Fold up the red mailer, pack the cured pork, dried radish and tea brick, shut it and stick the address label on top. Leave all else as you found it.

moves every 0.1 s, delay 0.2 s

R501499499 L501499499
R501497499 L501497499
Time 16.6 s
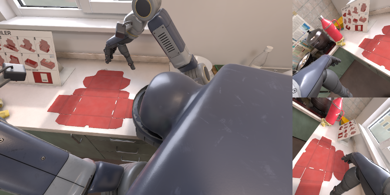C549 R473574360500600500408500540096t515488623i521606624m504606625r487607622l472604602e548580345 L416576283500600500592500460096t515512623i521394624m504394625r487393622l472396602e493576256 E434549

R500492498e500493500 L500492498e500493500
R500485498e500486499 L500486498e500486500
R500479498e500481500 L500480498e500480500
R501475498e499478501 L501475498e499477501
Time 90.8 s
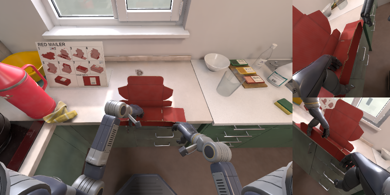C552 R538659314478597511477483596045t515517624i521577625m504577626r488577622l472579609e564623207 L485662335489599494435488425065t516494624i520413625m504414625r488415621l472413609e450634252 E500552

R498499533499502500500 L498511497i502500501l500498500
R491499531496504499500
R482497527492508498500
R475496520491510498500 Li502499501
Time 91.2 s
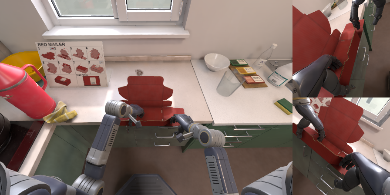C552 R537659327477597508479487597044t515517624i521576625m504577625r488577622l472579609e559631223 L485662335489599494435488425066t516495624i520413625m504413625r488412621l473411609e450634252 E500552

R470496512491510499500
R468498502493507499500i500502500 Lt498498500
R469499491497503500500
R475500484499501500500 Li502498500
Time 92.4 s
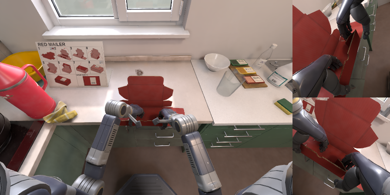C552 R524655332479598497494502600044t515518624i521577625m504577625r488576622l472578609e555634238 L485662335489599494435488425066t516494624i521413625m504413625r488412621l473412609e450634252 E500552

R506484502t500496500i500499500m500499500 Lt497498500
Ri500506501
R500500500
hold
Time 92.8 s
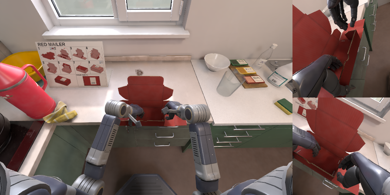C552 R528647334477597495494503600031t516526623i521571625m504573625r488575622l472577609e552634243 L485662335489599494435488425066t515494624i521413626m504413625r488412621l473412609e450634252 E500552

hold
hold
R500499500
Lt497497500i502497500
hold
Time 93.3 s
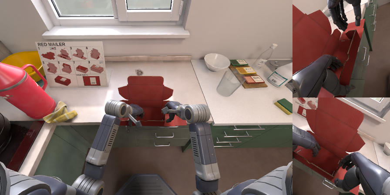C552 R527647334477597495494503600039t515520624i521574625m504574625r488575622l472577609e552634243 L485662335489599494435488425066t515494624i521413626m504413625r488412621l473412609e450634252 E500552

hold
R518502508500501504500r500499500 Lt496498500
R537504516500502509500
R543504520501503510500
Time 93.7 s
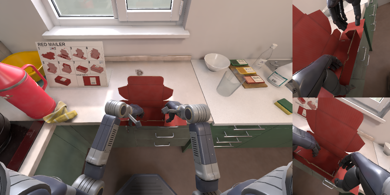C552 R530647335474597496494503600039t515520624i521574625m504574625r488575622l472577609e552634244 L485662335489599494435488425065t515493624i521412625m504413625r488412621l473412609e450634252 E500552

R539505523501503509500
R524509531501503508500 Li502497501
R509513540501502508500
R502515544501502507500
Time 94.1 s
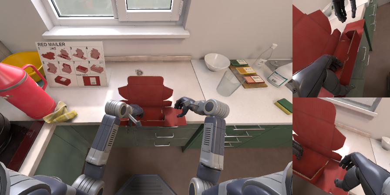C552 R545650346460592498498502600039t515519624i521574625m504574625r488574622l472577609e549634254 L485662335489599494435488425066t515494624i521413625m504413625r488412621l473412609e450634252 E500552

R501515545501502507500e494492535 Lt497498500
R501514545501502506500e495489537
R496511543500502505500e497487536
R484509534497501503500 Li502496500
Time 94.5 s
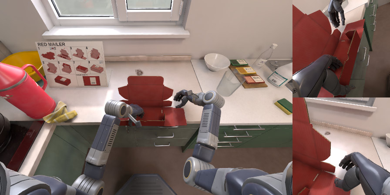C552 R546656366450587499500501600039t515519624i521574625m504574625r488574622l472577609e547629270 L485662335489599494435488425066t515494624i521413626m504413625r488412621l473412609e450634252 E500552

R473508520494501501500
R480505498496501500500
R495502479
R500500470500500500500
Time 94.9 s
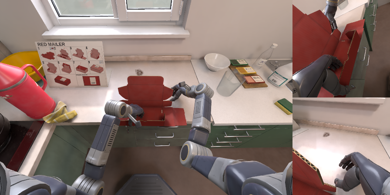C552 R538659374447585495501507600039t515520624i521574625m504574625r488574622l472577609e546626277 L485662335490599494435488425066t515494624i521413626m504413625r488412621l473412609e450634251 E500552

R496500471500500502500
R492499478500500509500t500500501 Li502496499
R490498485500501515500
R490497491500501518500 Li502496500
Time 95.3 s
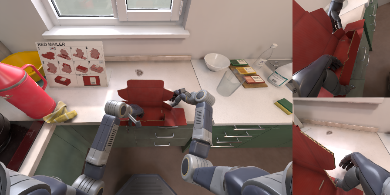C552 R536658363442582495501507600038t515521624i521574625m504574625r488574622l472577609e546631266 L485662335489599494435488425066t515494625i521413625m504413625r488412621l473412609e450634252 E500552

R490496495500501519500
R490495498500501519500t501498500
R489495499500501518500t502498500
R487495500501501517500 Lt498498499
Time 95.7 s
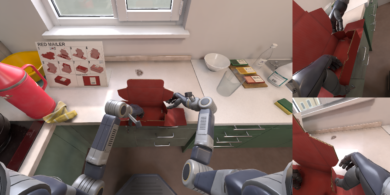C552 R531656360422562496501507600038t514521625i521574625m504574625r488574622l472577609e546631264 L485662335489599494435488425066t515494625i521413625m504413625r488412621l473411609e450634252 E500552

R484496499502501516500t502501500l500499500
R481499492506501512500t501501500i500499500m500499500
R481502486509501507500t501503500i500497500m500497500r500497500l500497500 Lt498498500
R488502491506500503500t501507499m500498500
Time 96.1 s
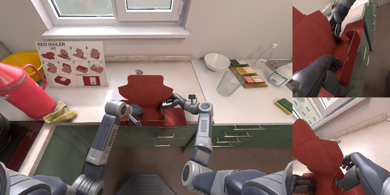C552 R524654359410543500501502600038t515520625i521574625m504574625r488574622l472576609e546632260 L485662335489599494435488425066t515494624i521413625m504413625r488412621l473411609e450634252 E500552

Rt501516496i500492498m500497499r500495500l500495500
R499500502501500500500t502525493i500487497m500494498
R500500503t502522493i499486497 Li502496501
R500500503i499485497m500493499r500497500l500497500 Lt498497501
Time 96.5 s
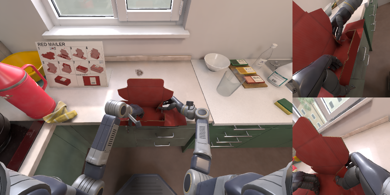C552 R521654357409541502501497600019t515535621i521568624m504570624r488569622l472571609e546633256 L485662335489599494435488425066t515494624i521413625m504413625r488412621l473411609e450634252 E500552

R501500502t500504500r500495500l500495500
R501500502t499494504i500494499m500498501r500495500l500495500
R501500503t498494503i500497499m500499501r500495500l500495500
R501500503t499497501i500497499m500499500r500496500l500496500 Lt499498500r500502500l500501500
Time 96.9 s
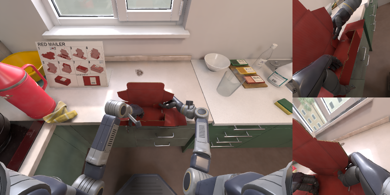C552 R521654358409541503501496600005t516542621i520560624m504563624r488564622l472566609e546633257 L485662335489599494435488425066t515494625i521413626m504413625r488412621l473411609e450634252 E500552

R500500502t500502500i500498500m500498500r500496500l500496500 Lt500493500i500502500m500502500r500505500l500504500
R500500502t500504499 Lt500486499i500506500m500504500l500503500
R500500503 Lt501483499i500508500m500505500l499500499
R500500503i500497499m500498500r500499500l500499500 Lt500489499i500506500m500502500l499497498
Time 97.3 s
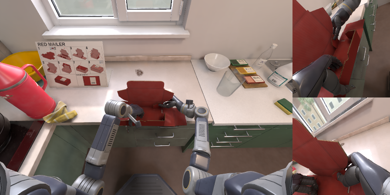C552 R521654360409541502501496600006t515539622i520559624m504562624r488559622l472561609e546633259 L485662335489599494435488425063t515492625i520413625m504415625r488417621l474418611e450634252 E500552

R500500502i500496499 Lt500491500m500502500r500503500l499499498
Lt499494500i501505500m500501500
Rt499503499r500499500l501499500 Lt499496500i501504500m500499500
R500500499t499504499m500499500 Lt499497500i501503501
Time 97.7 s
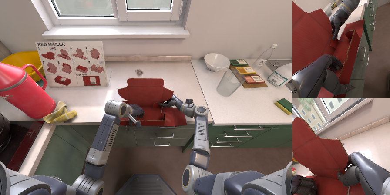C552 R521654360409541502501496600004t515539622i520558624m504560624r488558622l472560609e546632260 L485662335489599494435488425060t516491625i520413625m504418625r488419621l473419610e450634252 E500552

R500500498t499503500l500499500 Lt499498500i501502501
R500500497t499500500i500498499r500499500 Lt499498500
R500501497i500499500 Lt499498500
R500501497 Lt499498500i501501500m500499500
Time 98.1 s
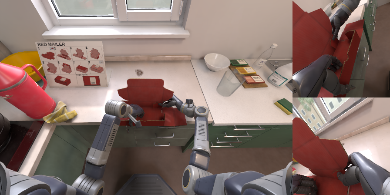C552 R521654360409541503501496600004t515539623i520558624m504559624r488558622l472559609e546632259 L485662335489599494435488425062t517492625i520414625m504417625r488420621l473418609e450634252 E500552

R500500497t500500499i500501500m500501500r500501500l501501500 Lt499499500
R499500496t500499500i500502500m500503500r500502500l501503500
R501500496t500501500i500500499m500501500r500500499l500501500
R507500497t501500500i500501500m500501500r500500499l500502500
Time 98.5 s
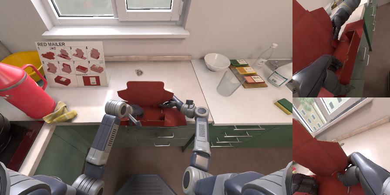C552 R521654359409541503501496600008t515538622i521560624m504561624r488560622l473560609e546633257 L485662335489599494435488425063t517493624i520414624m504416625r488420621l473418609e450634252 E500552

R516499498499500500500t501497500i500503500m500504500r500502499l500504500
R525499503494500500500t500487501i500511501m500510500r500512499l500509500
R528499508489500500500i500511501l500509500
R518498507492500500500t500491501i500506501m500505501r500507500l500508500 Li501501501
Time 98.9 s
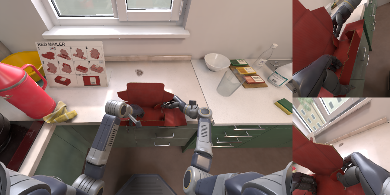C552 R527654358409541501501500600018t515533623i521565624m504566624r488565622l473566609e547632260 L485662335489599494435488425063t517493624i520413624m504416625r488420621l473418609e450634252 E500552

R506499502t500496501r500501500
Rr500499500
Rt500499500
Rt500499500
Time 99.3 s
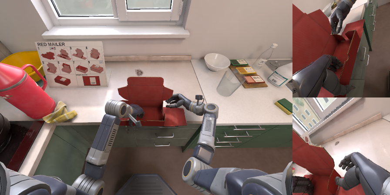C552 R532654360409541498501507600033t515523624i521571625m504571625r488572621l473573609e547631265 L485662335489599494435488425064t517493624i520413625m504416625r488420621l473418609e450634252 E500552

hold
R500499500501500499500t500497500i500502500m500502500r500503500l500503500
R506497496507499497500
R514495491513497494500t500497500i500503500m500503500r500503500l500503500
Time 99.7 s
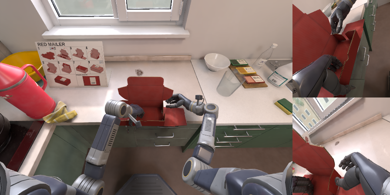C552 R532654360409541498501507600034t515522624i521572625m504572625r488572622l473574609e547631265 L485662335489599494435488425063t517493624i520414625m504416625r488420621l473418609e450634252 E500552

R519494489516496492500t500496500i500504500m500504500r500503500l500503500
R519495489516496492500m500503500
R518495490516496492500l500502500
R518494491516496492500
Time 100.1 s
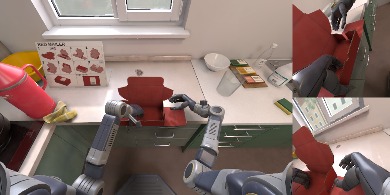C552 R539652356414551504496485599043t515518624i521576626m504576625r488576622l473578609e548632262 L485662335489599494435488425063t517493624i520413625m504416625r488420621l473418609e450634252 E500552

R518494492516496492500
R518495492516496492500
R516497490516496492500
R514500486516496492500
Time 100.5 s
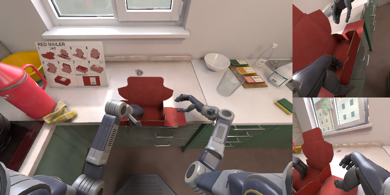C552 R548650353420559513486462591044t515517624i521577626m504576625r488577622l473579609e550632262 L485662335489599494435488425063t517493624i520414625m504416625r488420621l473418609e450634252 E500552

R513502484516496492500
R512502484516495492500
R512503484516495492500
R512503484516496492500
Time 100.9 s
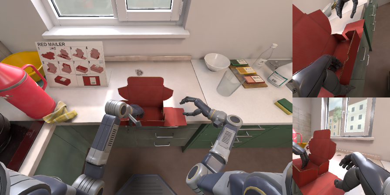C552 R554650347427564524475443578044t515517624i521577626m504576625r488577622l473579609e551633259 L485662335489599494435488425063t517493624i520414625m504416625r488420621l473418609e450634252 E500552

R512502484516496492500
R513502484516496492500
R512503484516496492500
R511504485516496492500
